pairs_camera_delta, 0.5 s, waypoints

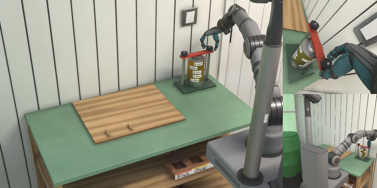R 323 -221 2054, 0 85 53, -87 -25 41, 42, tips 13 12 105, 18 66 105, 4 66 105. Base. Camera 1096, -1 -85 -53

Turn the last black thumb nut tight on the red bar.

position x=+1 y=+1 z=+1 rotation rx=+0.0 ry=+11.1 rz=+7.0 grip=-32 thumb thumb_x=+0 thumb_y=+16 thumb_z=+0 index index_x=-1 index_y=-8 index_z=+0 middle middle_x=+0 middle_y=-15 middle_z=+0 | base forward=+0 left=+0 turn_left=+0.0
